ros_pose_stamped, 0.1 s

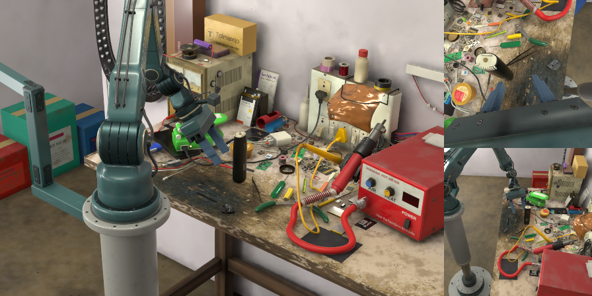R 395 82 92, 25 -53 -81, -91 -42 0, 58. Camera -871 -970 940, 69 57 -45, 64 -77 1
pose: {position: {x: 0.3947, y: 0.0818, z: 0.0916}, orientation: {x: 0.804, y: -0.511, z: 0.258, w: 0.164}}
gripper: {position: 0.0582}

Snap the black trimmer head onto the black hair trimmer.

pose: {position: {x: 0.3756, y: 0.0638, z: 0.0895}, orientation: {x: 0.847, y: -0.473, z: 0.211, w: 0.118}}
